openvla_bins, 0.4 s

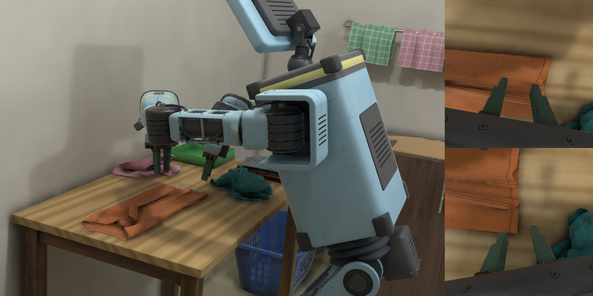R -51 85 1926, -27 90 33, 19 -29 94, 36. L -193 67 1913, -2 97 23, 57 -17 80, 36. Base. Camera 1461, 8 -96 -26

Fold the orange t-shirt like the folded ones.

119 152 123 114 172 146 83 136 149 168 126 100 115 82 128 128 128
